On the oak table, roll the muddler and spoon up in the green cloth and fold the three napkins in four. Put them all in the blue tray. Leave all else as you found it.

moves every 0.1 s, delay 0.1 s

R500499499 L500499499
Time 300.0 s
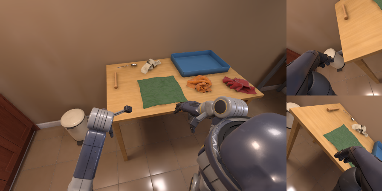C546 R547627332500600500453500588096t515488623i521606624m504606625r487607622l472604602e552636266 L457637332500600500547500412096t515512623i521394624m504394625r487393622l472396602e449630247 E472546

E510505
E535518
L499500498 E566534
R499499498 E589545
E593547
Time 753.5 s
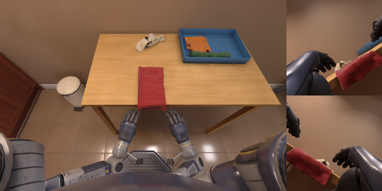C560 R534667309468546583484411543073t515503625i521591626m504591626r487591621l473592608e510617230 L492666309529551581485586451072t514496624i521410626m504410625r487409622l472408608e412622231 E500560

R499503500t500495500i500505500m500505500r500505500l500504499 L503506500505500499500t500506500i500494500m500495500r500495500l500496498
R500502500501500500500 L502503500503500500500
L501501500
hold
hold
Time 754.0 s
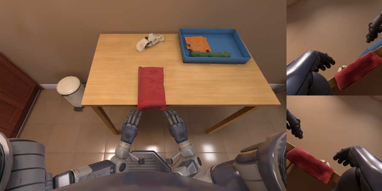C560 R534669310467544584484410541085t515497625i521597626m504597626r487597621l473597606e512619231 L493669309530543585486590459085t515503624i521403626m504404625r487403622l473406607e416624234 E500560

L500500499
hold
L501500499
L501500500
L501500500
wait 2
R498501503501500501500t500499500i500501500m500501500r501501500l500502499 L501501504501500499500m500499500r500499500l499496498
R495502508502500501500t500498500i500502500m500502500r501502500 L501502508503500499500t500501500i500499500m500498500r500498500l499495498
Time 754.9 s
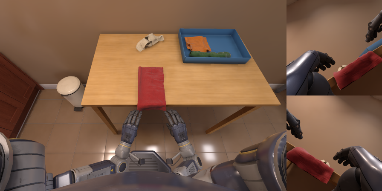C560 R534669310467544584484410541085t515497625i521597626m504597626r487597621l473597606e512619231 L493669309529544585486590459085t515504624i521403626m504404625r487403622l473406607e416624234 E500560

R493503513504499501500 L501502512504500499500
R492503515504499502500m500502500r500502500l499502499 L501502515504500499500t500502500i500498500m500498500r500498500l499495498
R491502516504499502500 L502503517504500498500
R491502517504499501500 L502503517504500498500
R493502517503500501500 L502501517503500499500
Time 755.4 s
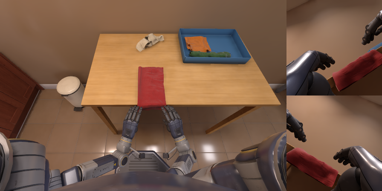C560 R529670317465537586486407535089t515495625i521599626m504599626r488599622l473597606e515621233 L494670317531537588488593465090t514505624i521401626m504401625r487401622l472401605e422627236 E500560

R494501516503500501500 L502500516502500500500
R495500516502500501500 L503500516502500500500
R495499517501500501500 L503500517
R495499517 L504500518501500499500
R496500517501500500500 L505500518
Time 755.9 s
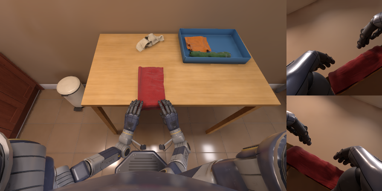C560 R526671327464533587488406531089t515495625i521599626m504599626r488600622l472597606e519624237 L495671327531533589489594469090t514506624i521401626m504401625r487401622l472400605e429630238 E500560

R496500516502500500500 L505499516501500500500
R497499514 L504499514501500500500
R497499510 L504499511
R498499507 L503499507501500500500i500501500
R499498503t500504501i500498501m500499500r500495500l500498501 L501498503
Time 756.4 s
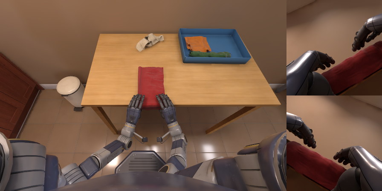C560 R523671336463532588488405529089t515495625i521599626m504599626r488600622l472597606e523626239 L498671336532531590490595470090t514506624i521401626m504401625r487401622l472400605e438631240 E500560

R500497499501501501500t500501500i500499500m500498500r500498500l500501500 L500497499t501498500i500502500m500501500r500501499l500501501
R500495497t500506501i500497501r500496500l500498501 L500495497t501494501i500501500r500505499l500505502
R500493496500500500500t500500499i500499499m500498500r499500500l500501500 L500493496t500497500i500502500m500503500r500502500l500502501
R500493495t500502500i500499500r500497500l500499501 L500494495t500495501m500502500r500505500l500504502
R500495494t500510501i500495501m500497500 L500495494t500489501i500505501m500504500
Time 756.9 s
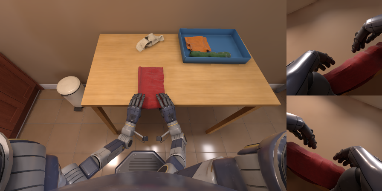C560 R523669336464531588489405529083t515499625i521596626m504597626r488596621l473595607e521625239 L498669336532531590490595471084t515502625i521403626m504402625r487404621l472404606e437631240 E500560

R501496493t500500499i500499500m501500500 L500496493t500499500i500499500m500501500
R501497492t500506500i500497500m500498500r500498500l500499501 L500497492t500493500i500503500m500502500r500502500
R501497491t500496499i500502499m500497500r500497500l500498501 L500497491t500503499i500500499m500503500l501501500
R500498491t500502499i500499499m500495499r500495500 L500497490t500499499i500502499m500505500r500504500l501503501
R500498491i500498499m500495499l500497501 L499498491t500500499i500503499m500505500
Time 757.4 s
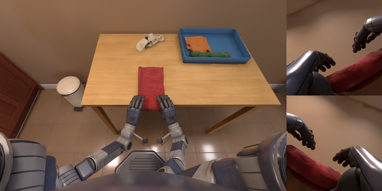C560 R524667332464531588489405529075t515503625i521593626m504595626r488593621l473594608e519624237 L498667332532531590490595471074t515495625i521407626m504406625r487408621l472407608e432630239 E500560

R501497492t500503500i500497500m500495500r500495500l500495501 L500497492t500496500i500505500m500505500r500505500l500504501
R500497493t500504500i500495500m500495500l500496501 L501497493500500500500i500506500m500505500
R500498494499500500500t500505500i500495500m500495500r500495500l500496501 L500498494499500500500t500495500i500503500m500501500r500504500l500504501
R501498494m500495500 L500497494t500486499i500507500m500503499r500504500l500503500
R500497495499500499500t500504500i500495500m500495500r500495500l500495500 L500497494499500501500t500496500m500505500r500505500l500505500
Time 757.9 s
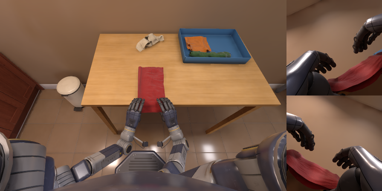C560 R524666329464532588488405530065t515507624i521588625m504587625r488586621l473588609e516622235 L498666328532532589490595470065t515492625i521413625m504413625r487414621l473412609e429630238 E500560

R500497495498500499500t500504500i500495500m500496500 L500497495498500501500t500498500i500506500
R500498495t500505500i500495500m500495500r500495500l499497500 L500497495t500500501i500505500m500505500r500505500l500504500
R501497495499500500500t500504500i500495500l499497500 L500498496499500500500t500498500i500504500m500505500
R501497496499500499500t500504500i500495500m500495500r500495500l500496500 L500498496499500501500t500494499m500501500r500505500l500504500
R501497496499500499500t500504500i500495500m500496500l500496500 L500497495499500501500t500498499i500503500m500502500r500503500
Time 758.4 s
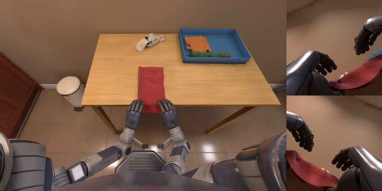C560 R524664326464534587488406532052t515513624i521581625m504580625r488579622l472582609e514620233 L498665326531534589489594468050t515485625i521421625m504420625r487421621l473418609e426629237 E500560

R501497495499500500500t500504500i500495500m500496500r500495500l500496500 L500497496499500500500t500497500r500505500l500505500
R501497496499500500500t500504500i500495500m500496500l500496500 L500497496499500500500t501489499i500507500m500504500r500504500l500504500
R500498497499500499500t500504500i500495500m500496500r500495500l500496500 L500497496499500501500t500497500i500505500m500505500r500505500l500505500
R500498497499500499500t500504500i500495500m500496500l500496500 L500498497499500501500t500497500i500505500
Rt500504500 L500498498499500500500t499501501m500505500
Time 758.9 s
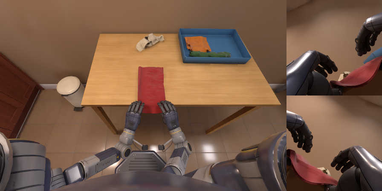C560 R524663324465537586486407534039t515519624i521574625m504573625r488573622l473576609e512619232 L497663324531537588488593465035t516476624i521427625m504424625r487427621l473425609e423628236 E500560

Rt500504500m500499500r500496500l500495500 Lt500501500i500501500m500500501r500502500l500503500
Rt501512498i500494499m500497500r500495500l500494500 Lt500492499i500505499m500502500r500504500l500504500
Rt500502500i500498500m500499500r500497500l500497500 Lt500499500i500501500m500502500r500500501l499500500
Rt500499500i500501500r500503500l500503500 Lt500494499i500503499r500503500l500503500
Lt500503501i500498501m500502500r500498500l500498500
